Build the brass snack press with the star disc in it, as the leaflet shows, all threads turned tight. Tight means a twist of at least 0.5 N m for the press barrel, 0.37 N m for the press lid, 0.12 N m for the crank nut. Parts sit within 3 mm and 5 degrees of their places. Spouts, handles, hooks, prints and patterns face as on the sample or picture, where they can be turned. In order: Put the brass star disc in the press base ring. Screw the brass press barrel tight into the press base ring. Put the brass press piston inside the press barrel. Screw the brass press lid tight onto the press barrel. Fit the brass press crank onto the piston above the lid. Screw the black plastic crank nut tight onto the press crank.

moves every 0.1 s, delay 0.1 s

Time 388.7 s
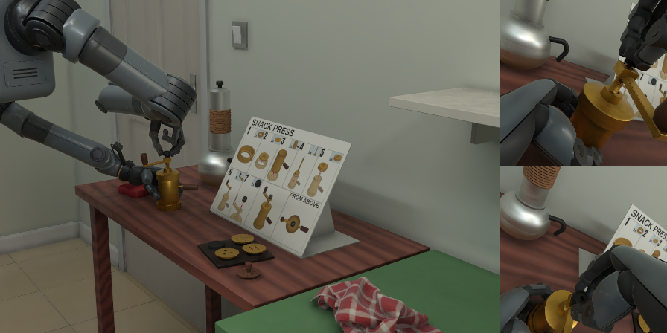C516 R443612695500600500599500513015t516529623i525561624m506560624r486543556e455562608 L441644695554547430421500439049t517487624i526421625m506420625r486457557e317581712

hold
hold
R500500500500500499500t503513497i499494498m500494498
R500499500t501504499i500498499m500498499
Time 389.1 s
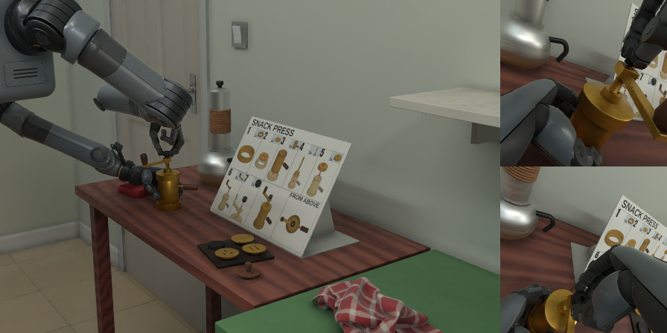C516 R443612694500600499600500504015t516529623i525561624m506560624r486543556e453564611 L441644695554547430421500439049t517487624i526421625m506420625r486457557e316581712

R500499500t500499500i500501500m500501500
R500499500500498500500t499499500i500501500m500501500
R500499500500488500500t499499500i500502500m500502500e509490492
R500499500500476500500t500498500i500502500m500502500
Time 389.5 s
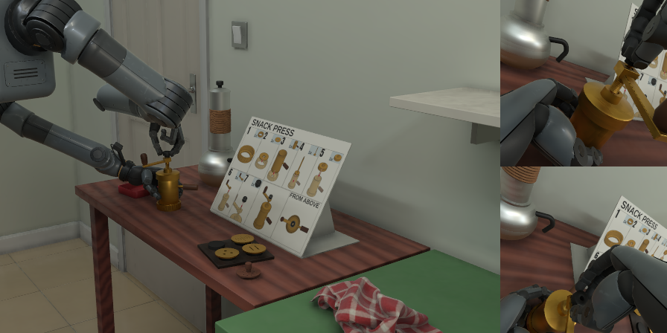C516 R443612695501600499600499507019t516527623i525563624m506562625r486543556e455562609 L441644695554547430421500439049t517487624i526421625m506420625r486457557e316581712

R500499500500462500500t500494500i501506500m500509500r500499502
R499500500500452500500i501507500r500499505e522468466
R499500500500448501500t500497500r500499505
R500500500500448501500r500499506
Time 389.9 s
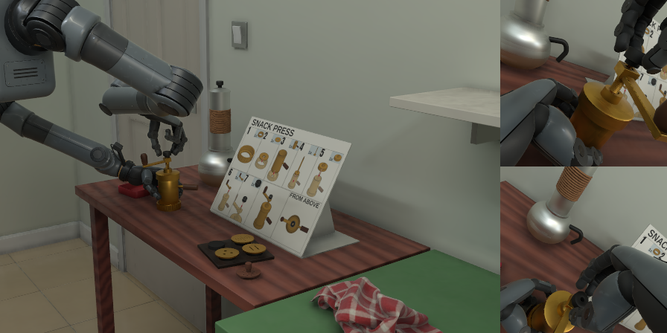C516 R443612695502600499585499553030t516522623i526569624m506569625r487542559e461554601 L441644695554547430421500439049t517487624i526421625m506420625r486457557e317581712

R500499500501448501500r500499505e514461473
R499499499501448501500r500499504
R499499499500449501500
R500500500500451501500
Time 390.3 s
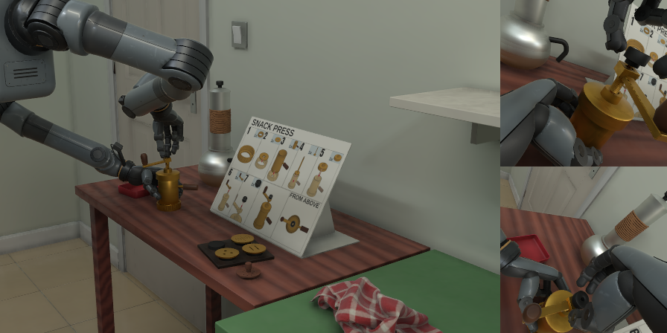C516 R443612695502600499524501597033t516522623i526571624m506571625r487540565e467538590 L441644695554547430421500439049t517487624i526421625m506420625r486457557e317581712

R500499501501460501500
R501498501501469501500
R501499500500474500500
R502499500500476500500
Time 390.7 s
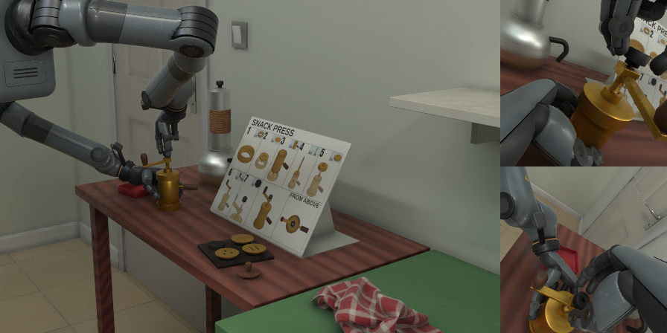C516 R443612695501600500464500593033t516522623i526571624m506571625r487540566e471521596 L441644695554547430421500439049t517487624i526421625m506421625r486457557e317581712

R502500500499474500500
R499500500499471500500
R497499499499469501500
R498499499500466501500
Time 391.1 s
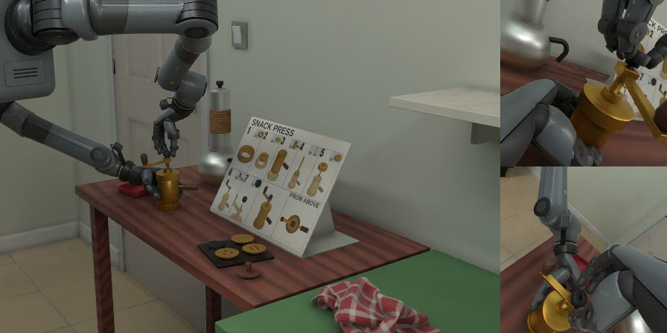C516 R443611695502600501432501573033t516522623i526571624m506571625r487540566e471515605 L441644695554547430421500439049t517487624i526421625m506421625r486457557e317581712

R499499499500458500500
R500500500500451500500e493518534
R500500500499448500500
R500500500499447500500
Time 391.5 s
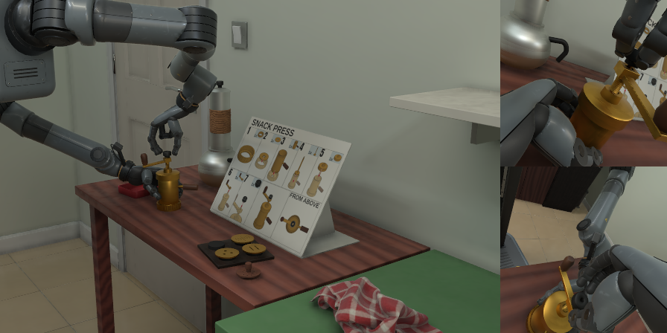C516 R443611695501600501402500522033t516522623i526571624m506571625r487540566e469524614 L441644695554547430421500439049t517487624i526421625m506421625r486457557e316581712

R501500500500447499500e485507542
R501500500500448499500
R501500500499448499500e482500536
R501501500499447499500
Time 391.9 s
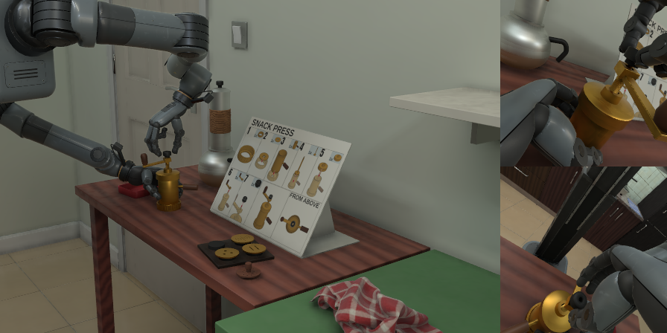C516 R442611695499600502415500448033t516522623i526571624m506571625r487540566e463528631 L441644695554547430421500439049t517487624i526421625m506420625r486457557e316582712

R502501500500447498500
R501501500500447498500e489494518
R501500500500447499500
R501500500500450499500 Lt504457486i498522495
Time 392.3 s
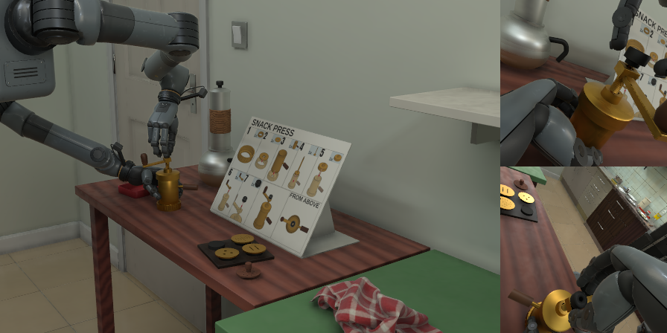C516 R443611695499600501476500403033t516522623i526571624m506571625r487540566e457527641 L441644695554547430421500439049t517487624i526421625m506421625r486457557e317581712

R501500501500459499500e498490504
R500500501500471499500
R500500500500485499500
hold
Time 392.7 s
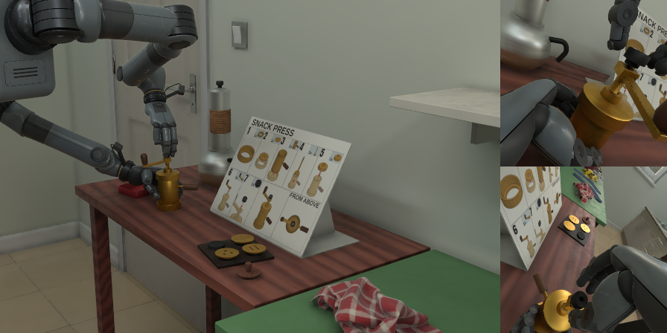C516 R443611695500600500536500407033t516522623i526571624m506571625r487540566e456523644 L441644695554547430421500439049t517487623i526421625m506420625r486457557e317581712

hold
L500500500500501500500
R500500501e502508495
Re503517492
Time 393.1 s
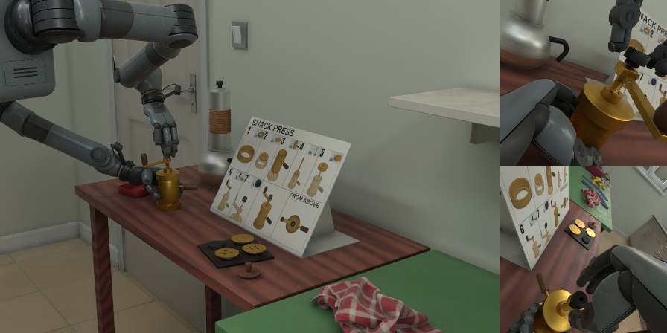C516 R443611695500600500540500408033t516522623i526571624m506571625r487540566e456523644 L441644695554547430421500439049t517487623i526421625m506420625r486457557e317580713

R500500500e503524489
R500499500501500500500e502526488
Re501520490
hold
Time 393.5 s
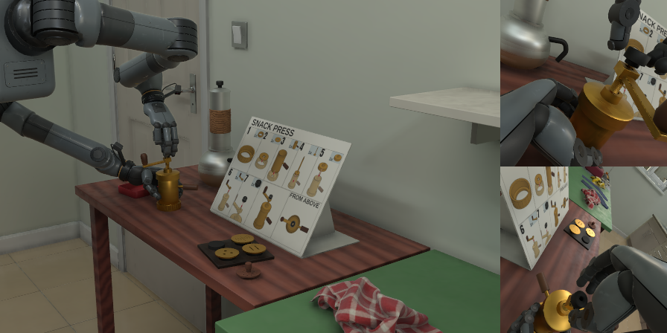C516 R443611695500600500540500408033t516522623i526571624m506571625r487540566e457534639 L441644695554547430421500439049t517487623i526421625m506420625r486457557e317580713

hold
hold
R500501500t501505500i500496500m500495500
R500501499e500495503
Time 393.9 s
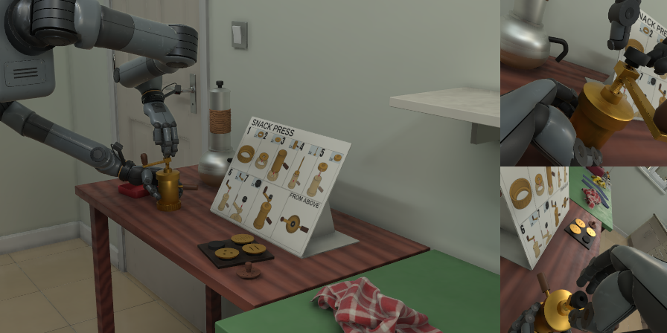C516 R443611695500600501540500408033t516522623i526571624m506571625r487540566e457534639 L441644695554547430421500439049t517487623i526421625m506420625r486457557e317581713

Ri500496500m500495500
Rt500503500i500496500m500495500
Rt500503500i500496500m500495500
R501500500499502501500t500503500i500496500m500495500
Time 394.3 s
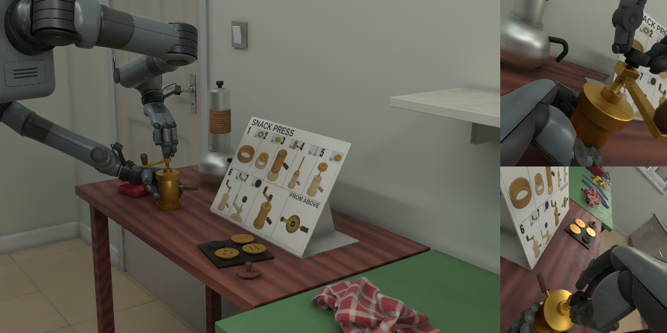C516 R443611695501600500540500408021t517527623i525566624m506564625r487540566e457533639 L441644695554547430421500439049t517487623i526421625m506420625r486457557e317581713

R501501500499512501500t500504500i500496500m500495500e498493506
R500502500500524500500t500499500i500496500m500497500
R500502500500537499500t501503499i500499500m500498499e499501500
R499503499500546500500t502512497i500496498m500495497r500500498
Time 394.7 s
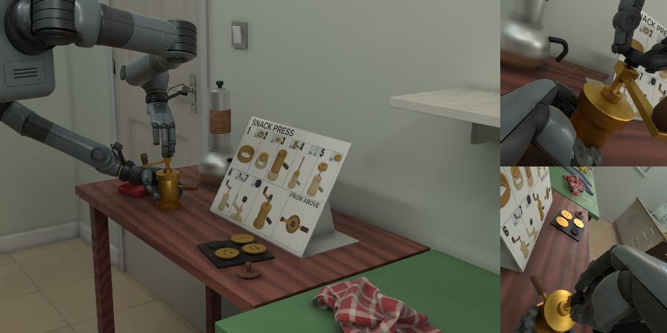C516 R443611695500600500516500401018t516527624i525562625m506560625r487540566e457532641 L441644695554547430421500439049t517487623i526421625m506420625r486457557e317580713

R499502499500551500500t502519494i500493497m500493496r500500497
R500502499500552501500t502520494i499492497m500492496r500500497
R500502499500552501500r500500497e511504479
R499501499500552500500t502518495m500492497r500500497
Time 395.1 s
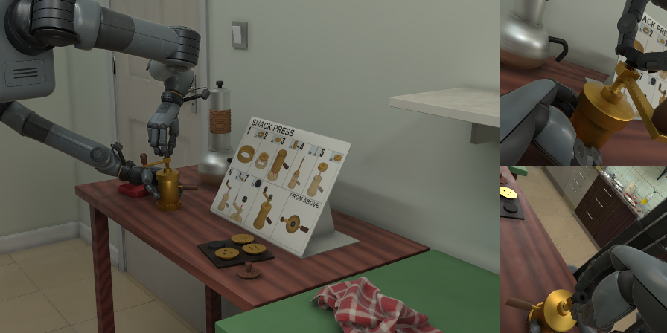C516 R443612694500600500445500417014t517530623i525562624m506559624r487540563e458535637 L441644695554547430420500439049t517487623i526421625m506420625r486457557e317581713

R499501499500552500500r500500497
R500502499500552501500r500500497e515503461
R500502500500552501500
R500502500500552500500r500501498e513496455
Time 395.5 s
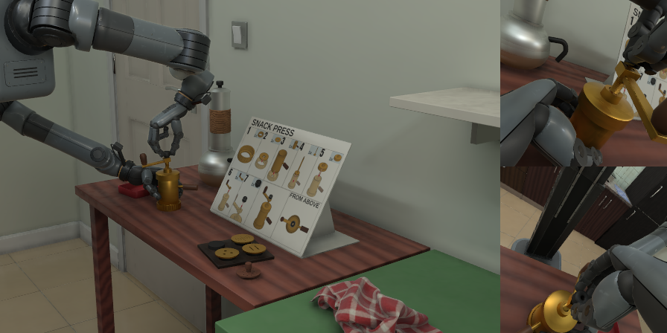C516 R443612695500600500402500479014t517530623i525562624m506559624r487540559e464536623 L441644695553547430420500439049t517487623i526421625m506420625r486457557e317580713

R499502499500552500500
R499502499501551500500
R499502500501547500500r500501499e505488463
R500502500500544500500
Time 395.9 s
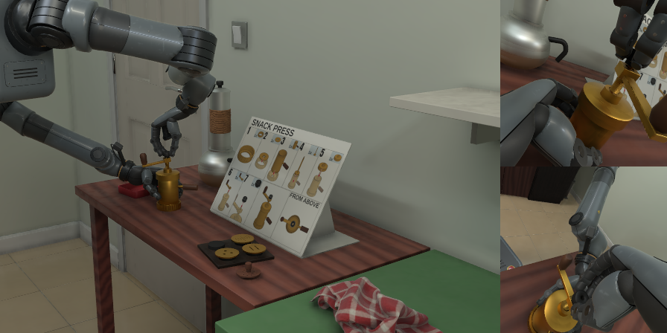C516 R443612695501600499414501551014t517530623i525562624m506559624r487541558e469534605 L441644695553547430420500439049t517487623i526421625m506420625r486457557e317581713

R500503500500541500500
R498502500501539500500e496513471
R497502500501538500500e488538467
R499502500501541499500e482549470
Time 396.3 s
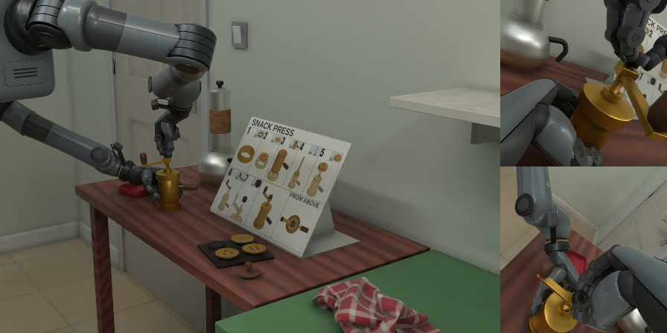C516 R443612695500600499458501591014t517530623i525562624m506559624r487542557e469532593 L441644695553547430420500439049t517487623i526421625m506420625r486457557e317580713

R500502500501545499500
R499502501501549499500
R499502501500551499500
R500501501500552499500
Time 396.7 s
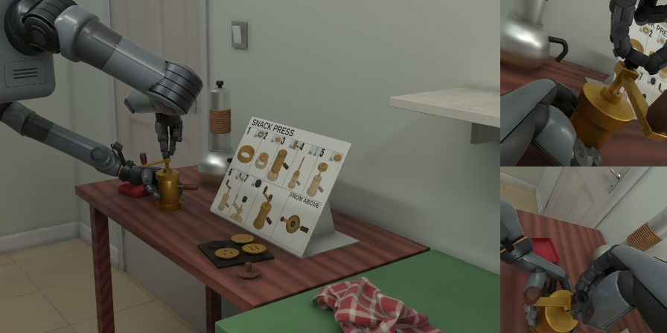C516 R443613694500600498533501594014t516530623i525562624m506559624r487542557e458556585 L441644695553547430420500439049t517487623i526421625m506420625r486457557e317581713

R500501501500552499500e473541522
R501502500500552499500
R500502500500552499500
R500501500499547499500e472527537
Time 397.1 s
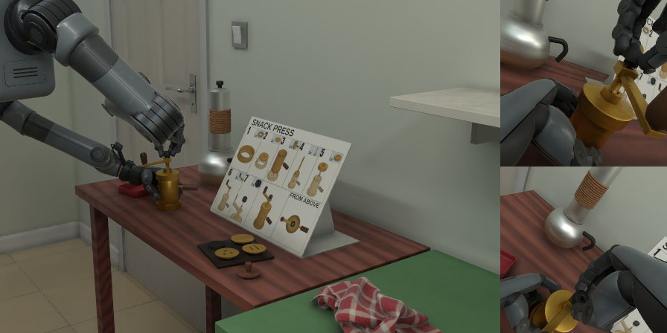C516 R443613694499600499589501546014t516530623i525562624m506559624r487542557e446573596 L441644695553547430420500439049t517487623i526421625m506420625r486457557e317580713

R500501500499537499500
R500501500499523499500
R500501500499510499500
R500501500
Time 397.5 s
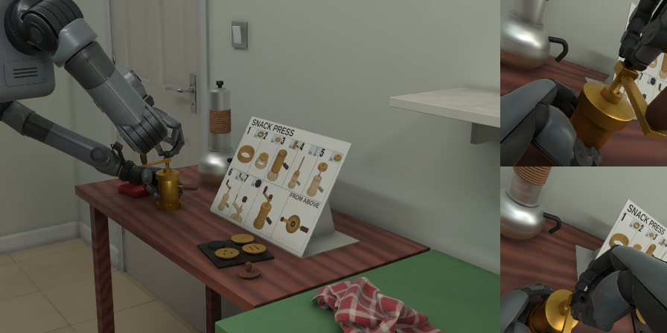C516 R443613694500600499599500511014t516530623i525562624m506560624r487542557e440577605 L441644695553547430420500439049t517487623i526421625m506420625r486457557e317580713

hold
Rt503517495r500501499
R500500500t501508498i500496499m500496499
R500499500t499500500i500501500m500500501r500499500
R500498500t500499500m500501500r500499501
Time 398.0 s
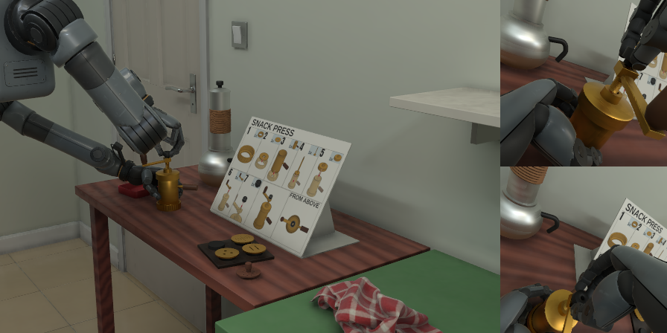C516 R443613694500600498600500510015t517530623i525562624m506560624r486543556e439578606 L441644695553547430420500439049t517487623i526421625m506420625r486457557e317580713

Rt500499500i500501500m500502499
R500499500501493500500t500498500i500502500m500502499
R500499500501482500500t500497500i500503500m500503500
R500500499500468500500t500494500i501507500m500511500r500499504e523484474
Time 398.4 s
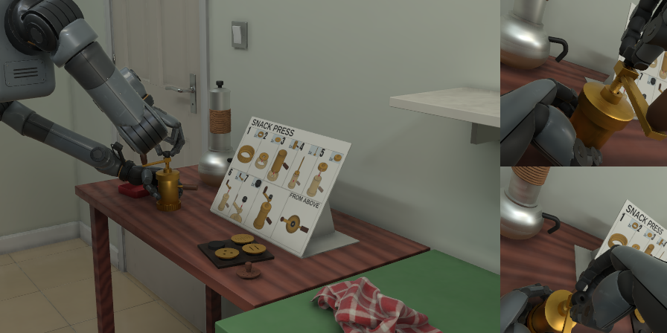C516 R443613695500600499599500514019t516527623i525564624m506562624r487542557e440577605 L441644695553547430420500439049t517487623i526421625m506420625r486457557e317580713

R500500500500457500500t500496500i500505500r500499505
R500499500500451500500i500504500m500506500r500499506
R499500499500448500500m500501500r500499505e528463466
R499500499500448501500r500500504
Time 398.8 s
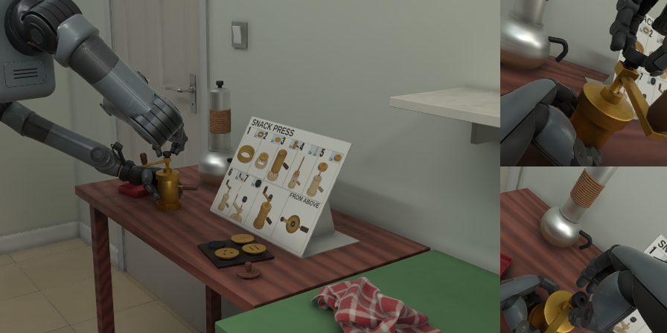C516 R443613695501600498576500565032t516523623i526571624m506572624r487541562e450568592 L441644695553547430420500439049t517487623i526421625m506420625r486457557e317581713

R500499500501448501500
R500499500501449501500
R500499500501450501500r500500501
R501499500500453501500
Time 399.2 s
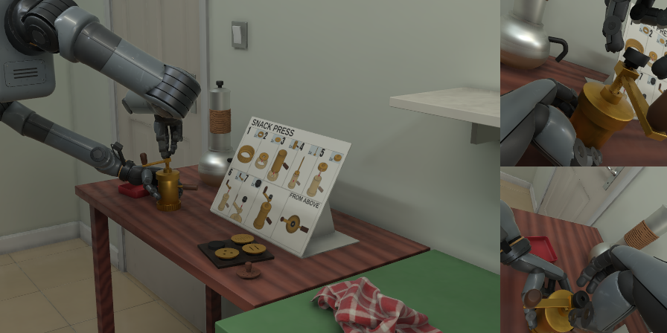C516 R443613694501600499500501600033t516522623i526571624m506572624r487541566e463546585 L441644695553547430420500439049t517487623i526421625m506420625r486457557e317580713

R502499500500456501500
R502499500500458500500
R501499501500458500500
R499499501500456501500
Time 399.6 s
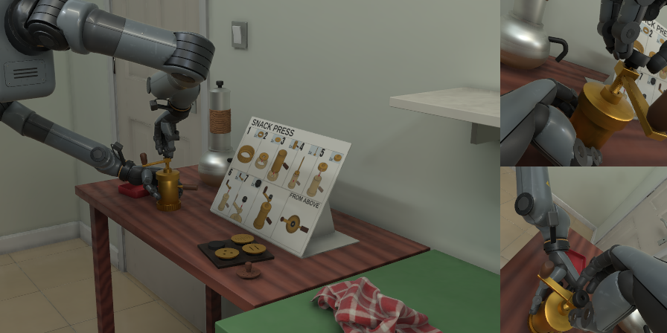C516 R444612694502600500447501584033t516522623i526571624m506572624r487541567e468535592 L441644695553547430420500439049t517487623i526421625m506420625r486457557e317580713

R499498501500453501500
R499498500499450501500
R499499500499448501500
R499499500499448501500
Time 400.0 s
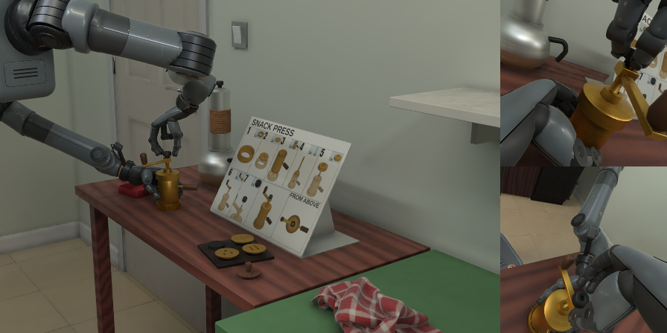C516 R443612694501600501405501532033t516522623i526571624m506572624r487541567e468537606 L441644695553547430420500439049t517487623i526421625m506420625r486457557e317580713

R500499500499448500500e488501547
R500500500499448499500
R500499501500448499500
R500499500499448500500e485496535
